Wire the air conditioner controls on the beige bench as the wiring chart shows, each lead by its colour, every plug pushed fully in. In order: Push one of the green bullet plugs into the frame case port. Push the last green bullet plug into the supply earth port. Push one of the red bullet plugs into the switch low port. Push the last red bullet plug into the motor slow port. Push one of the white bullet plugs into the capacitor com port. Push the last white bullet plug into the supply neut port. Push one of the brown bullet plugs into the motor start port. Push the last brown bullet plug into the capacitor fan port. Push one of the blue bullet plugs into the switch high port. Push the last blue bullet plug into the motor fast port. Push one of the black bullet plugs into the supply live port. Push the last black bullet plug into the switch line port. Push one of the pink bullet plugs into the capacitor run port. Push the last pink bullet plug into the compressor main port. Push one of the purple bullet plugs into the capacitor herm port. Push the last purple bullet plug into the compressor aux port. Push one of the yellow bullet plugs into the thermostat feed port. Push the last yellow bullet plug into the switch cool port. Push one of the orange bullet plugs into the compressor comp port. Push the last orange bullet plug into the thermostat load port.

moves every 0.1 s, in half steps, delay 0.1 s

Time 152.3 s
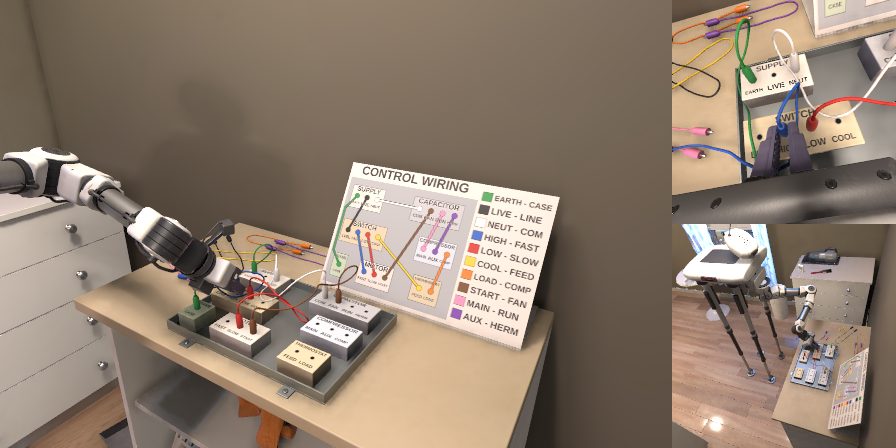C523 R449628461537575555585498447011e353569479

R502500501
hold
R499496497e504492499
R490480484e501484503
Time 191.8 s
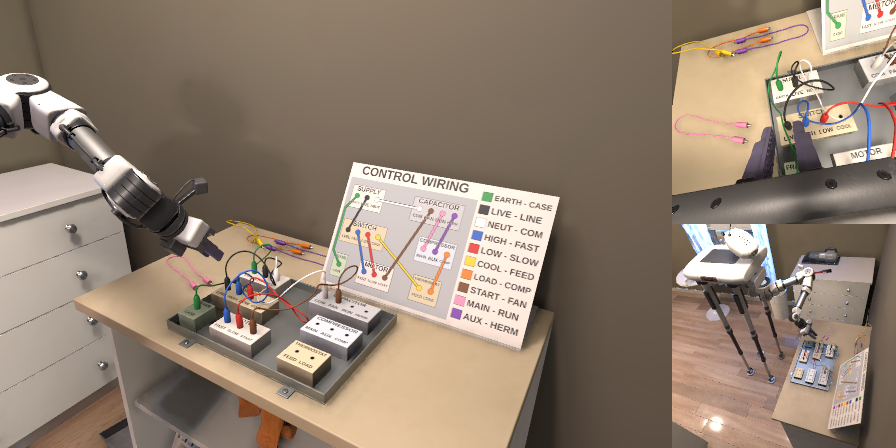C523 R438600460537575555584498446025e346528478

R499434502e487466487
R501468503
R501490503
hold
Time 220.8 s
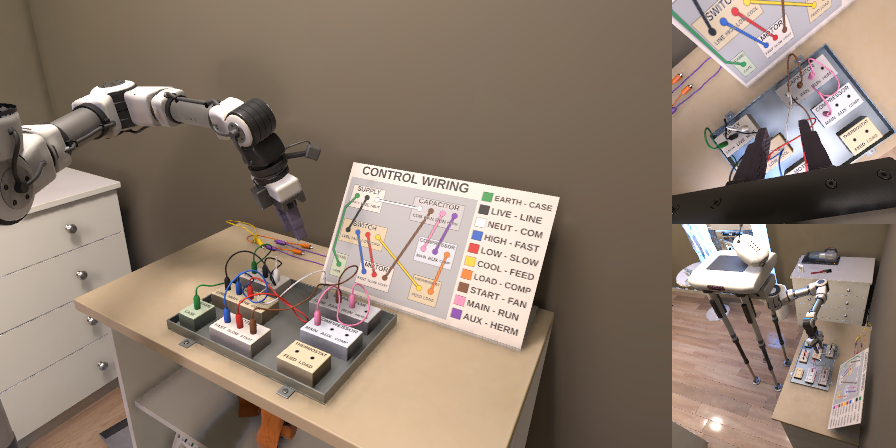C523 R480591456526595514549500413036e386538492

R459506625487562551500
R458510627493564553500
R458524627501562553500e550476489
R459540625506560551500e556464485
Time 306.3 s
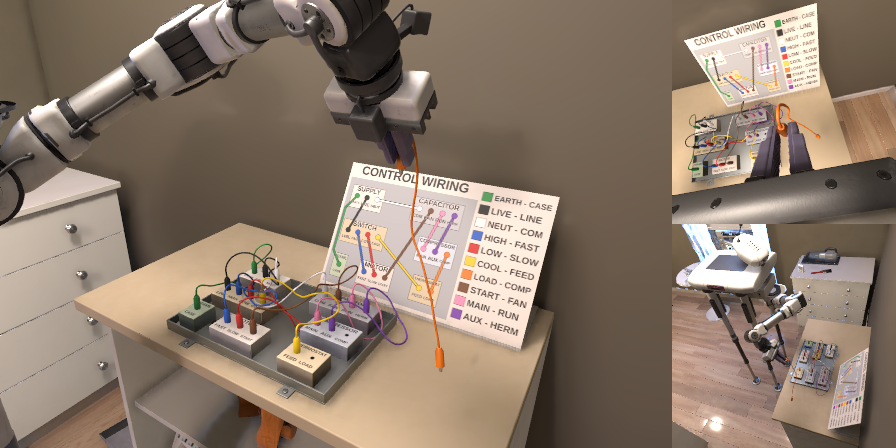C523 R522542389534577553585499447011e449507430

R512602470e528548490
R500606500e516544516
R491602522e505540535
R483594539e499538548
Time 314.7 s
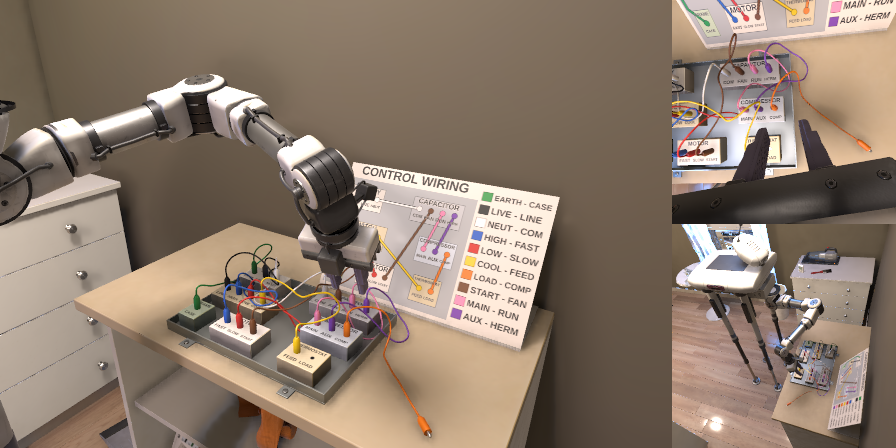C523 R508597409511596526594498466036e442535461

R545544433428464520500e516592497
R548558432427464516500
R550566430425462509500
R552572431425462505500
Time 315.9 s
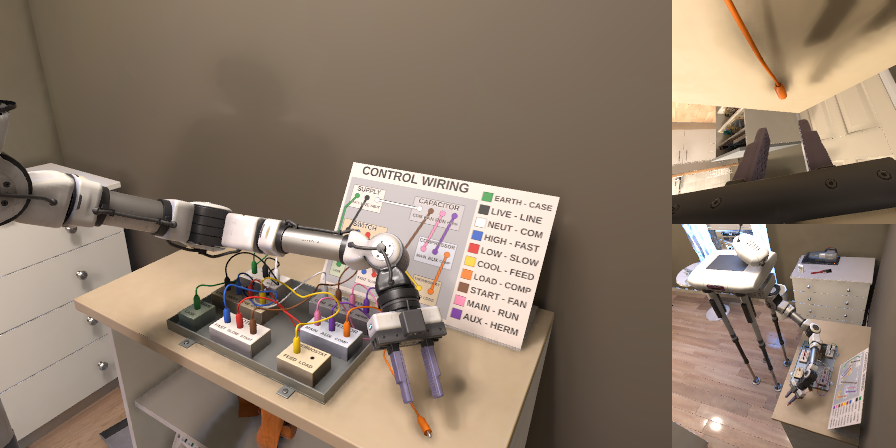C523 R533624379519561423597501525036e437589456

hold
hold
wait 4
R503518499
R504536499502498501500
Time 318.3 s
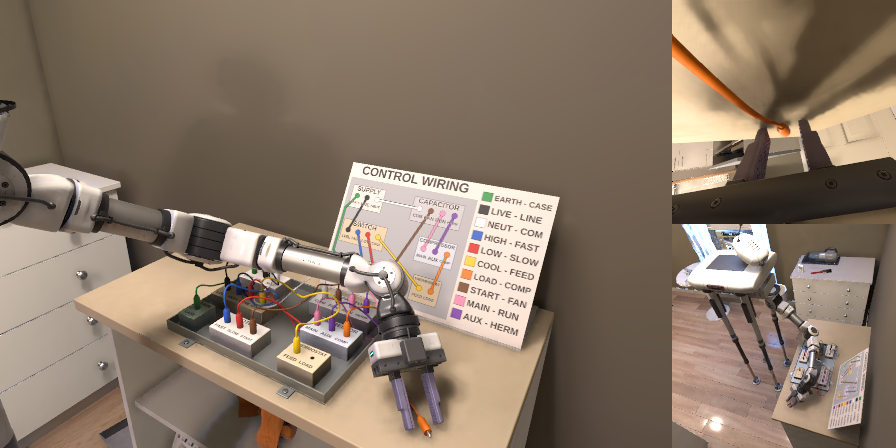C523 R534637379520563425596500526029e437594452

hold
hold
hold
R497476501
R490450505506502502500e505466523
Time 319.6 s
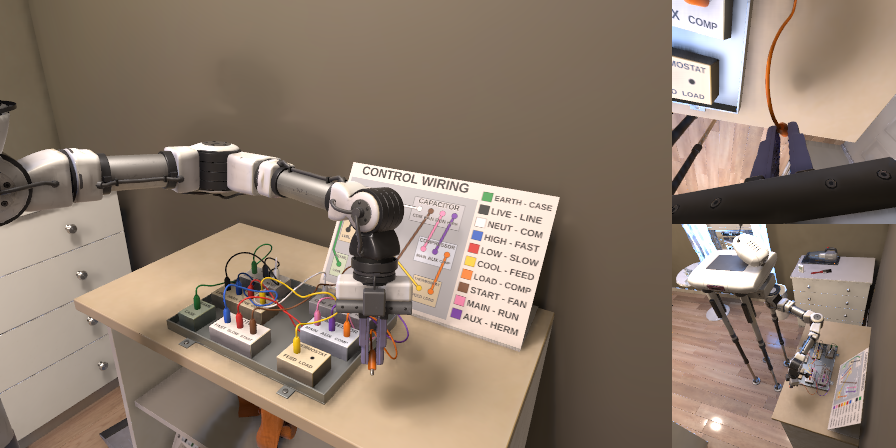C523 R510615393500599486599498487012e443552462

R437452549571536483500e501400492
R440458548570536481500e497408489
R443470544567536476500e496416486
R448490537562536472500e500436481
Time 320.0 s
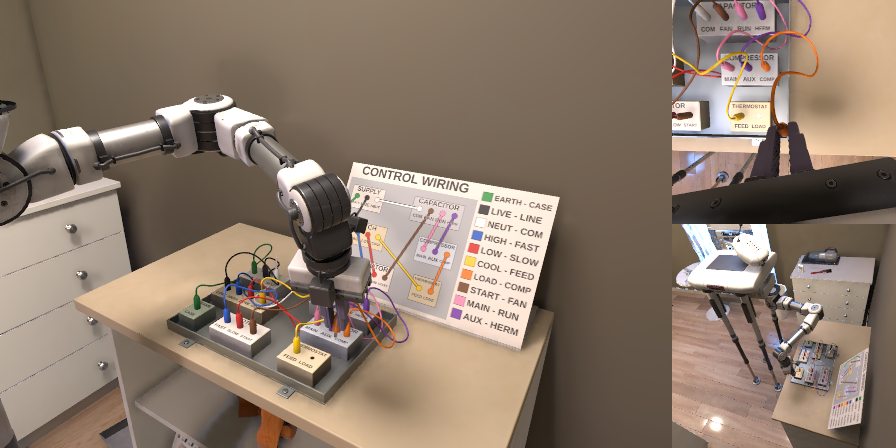C523 R499607402513595529593498464012e443537461

R461532527543526478500e511480480
R476568515523512489500e517520487
R487574506508504496500e519538487
R493554502e510530495
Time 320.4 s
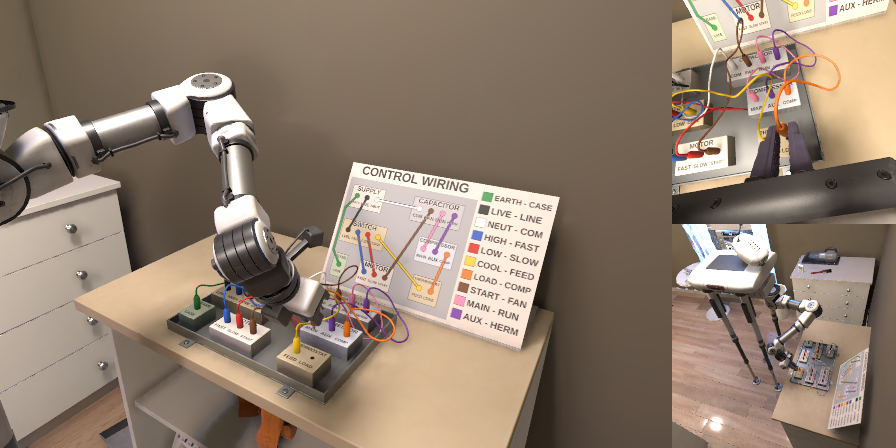C523 R490614408534578553585499447012e446534456

R497526501
R498510499500500500500
hold
R500500500
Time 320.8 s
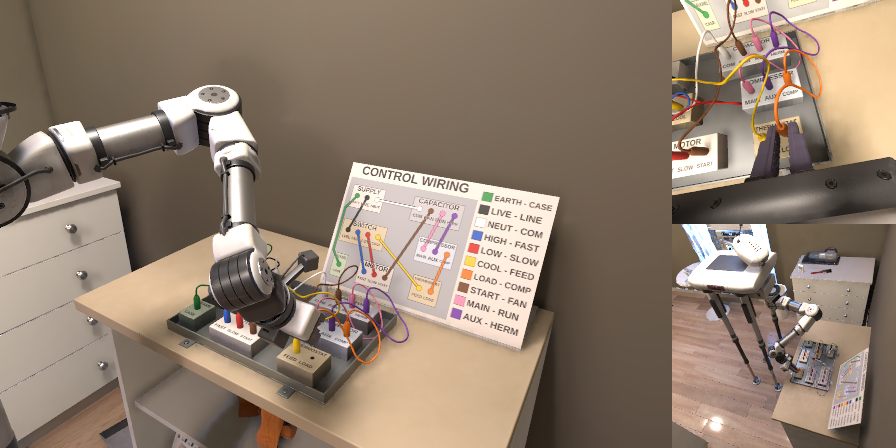C523 R489619408535577553585498447012e446536456

hold
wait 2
R502498501
hold
hold
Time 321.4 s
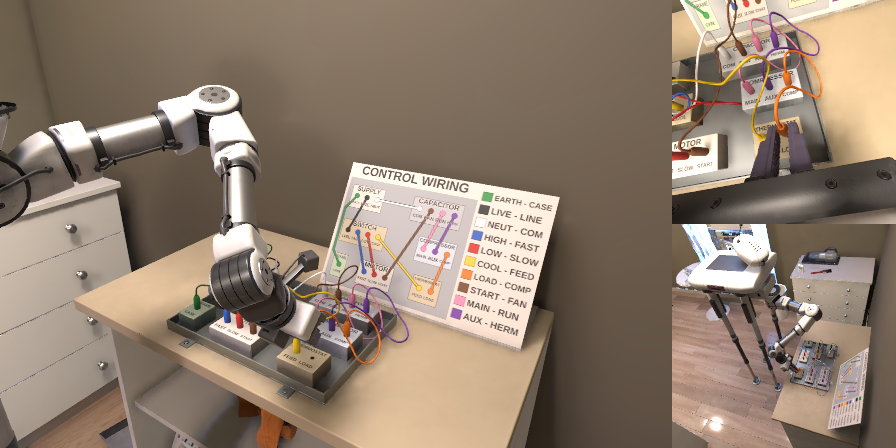C523 R490619408535577553585499447012e446536456

hold
R500510500
R500518500
R500524500
R500524500
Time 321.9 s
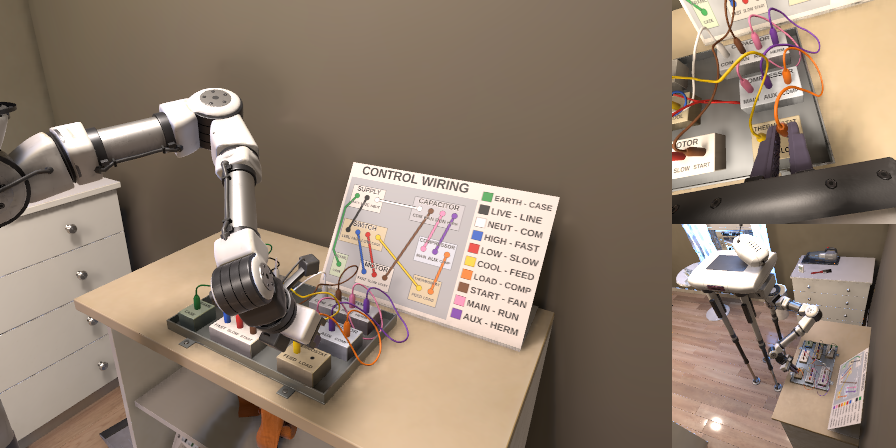C523 R490622409535577553585499447012e446537456

R498522499
R500518500
R500518500
R500522500e506506494
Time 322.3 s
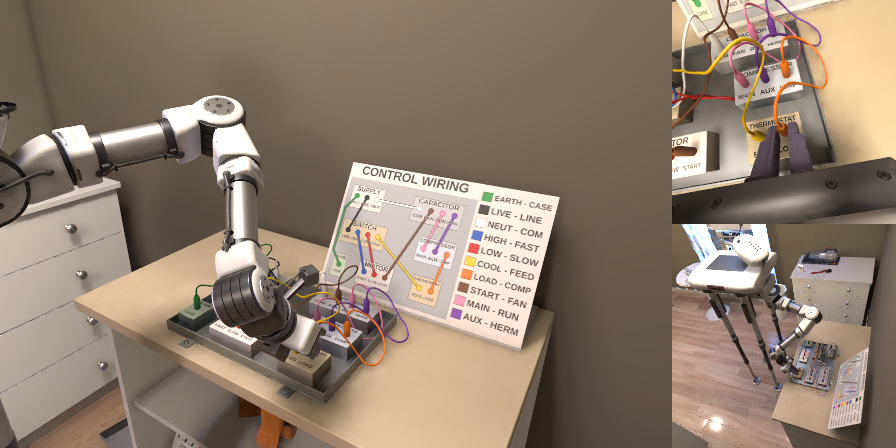C523 R490626408535577553585499447012e447541456

R500526500e506508494
R500528500
R500526500
hold
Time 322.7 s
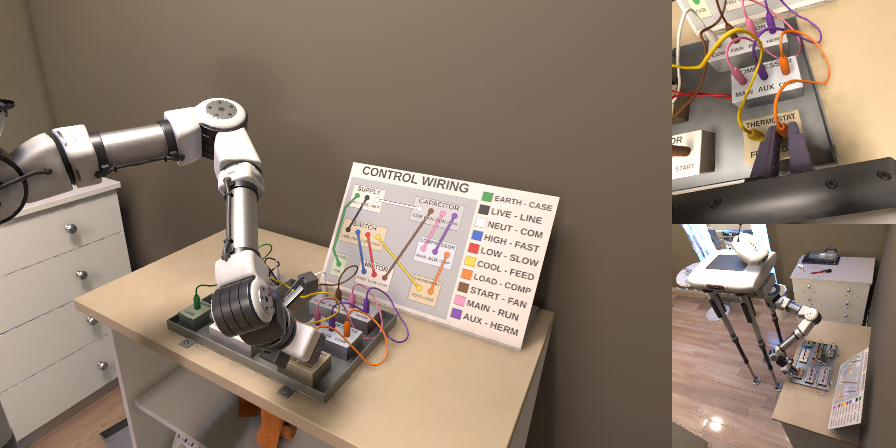C523 R490628408535576554585498447012e449542454

hold
R500510500497500501500
R499502502499500502511
hold
hold
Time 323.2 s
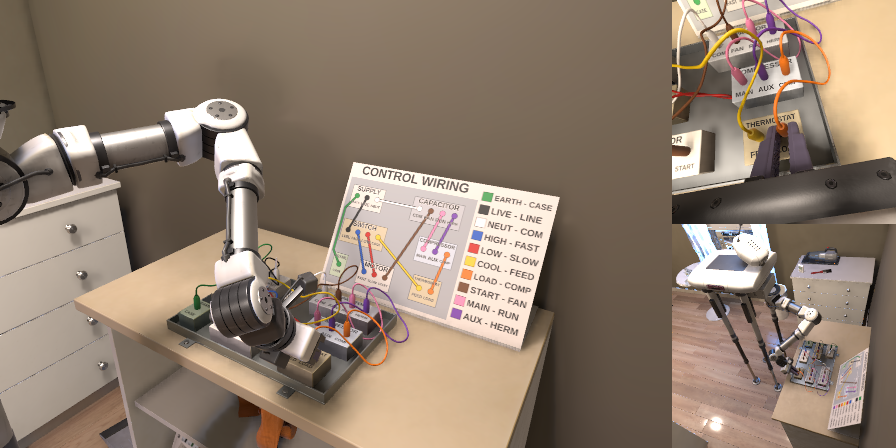C523 R490628408535576555585498447012e449542454

R500500500
R499496497
R492480487
R485460476
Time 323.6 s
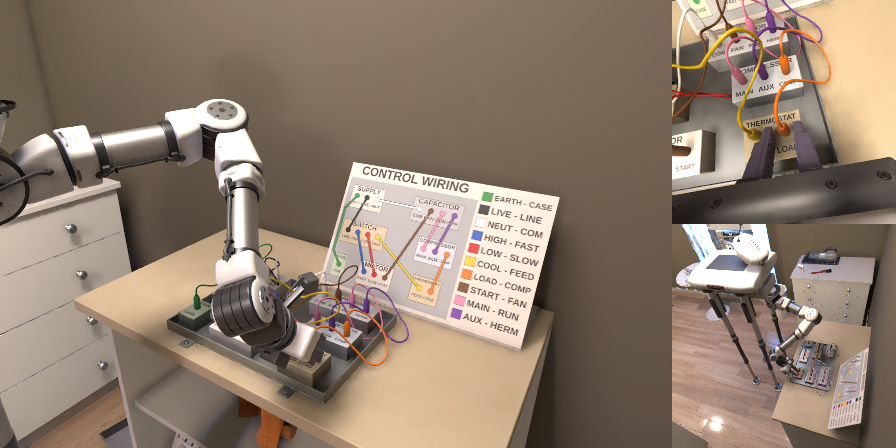C523 R489628408535576554585499447023e449541454

R479430468e503462486
R478406465500500500537e498446487
R483390469e492440491
R485388476e487440494
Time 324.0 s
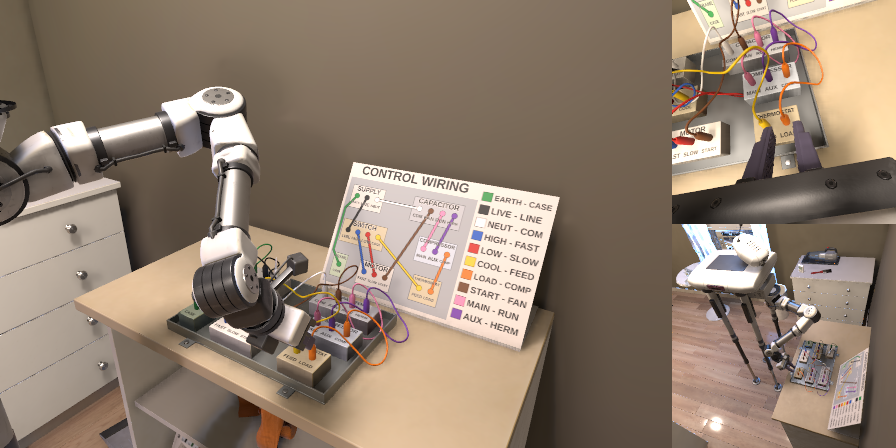C523 R485612402535576554585499447023e448532452

R487396481e486446497
R489410484e487452494
R492430487
R494452492
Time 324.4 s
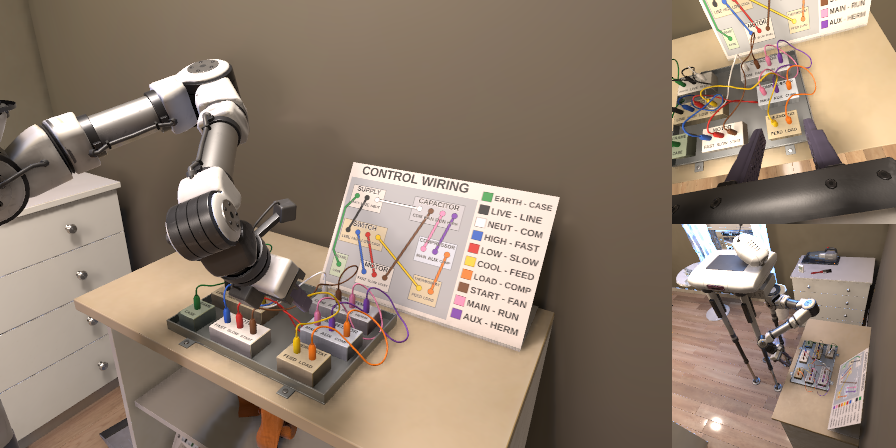C523 R483593398535576554585498447054e446523452

R499476497
R500492500
hold
hold
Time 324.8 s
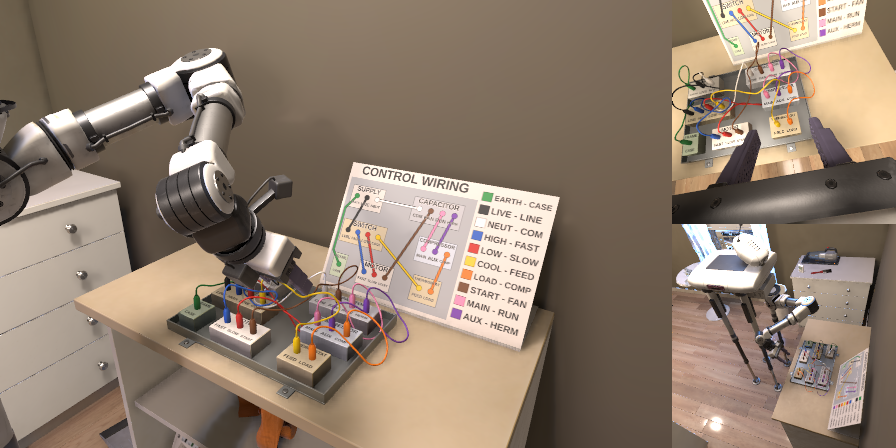C523 R482586397535576554585499447060e445520452

hold
hold
hold
hold
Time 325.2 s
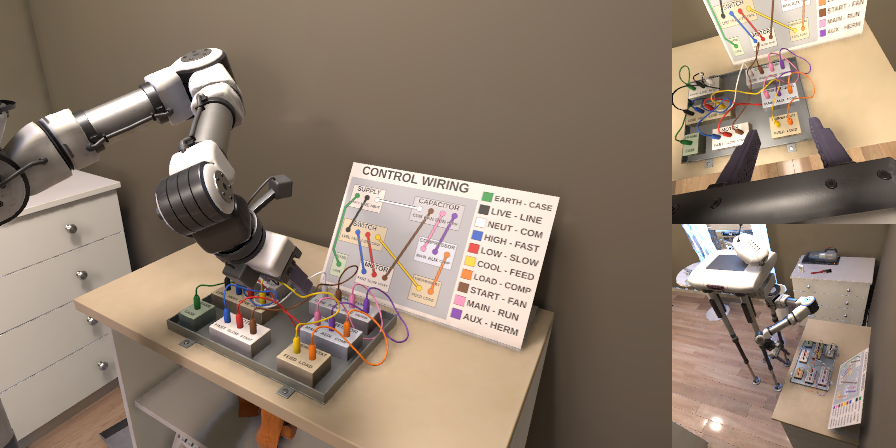C523 R482586397535576554585499447060e445520452

hold
hold
hold
hold
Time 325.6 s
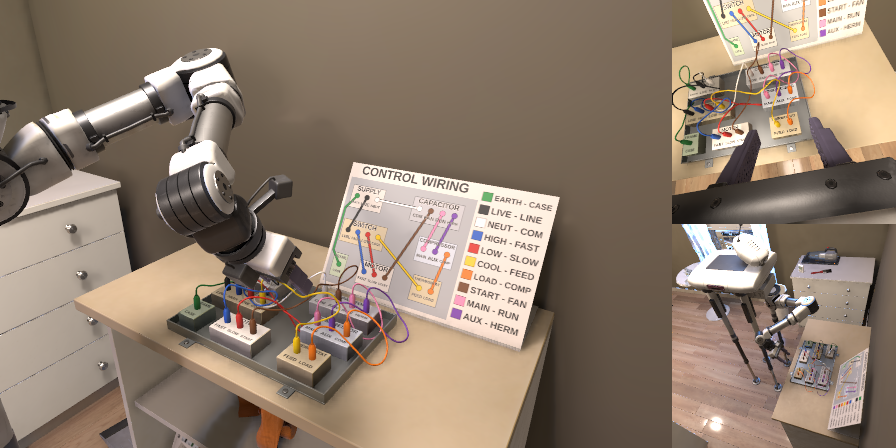C523 R482586397535576554585499447060e445520452

done
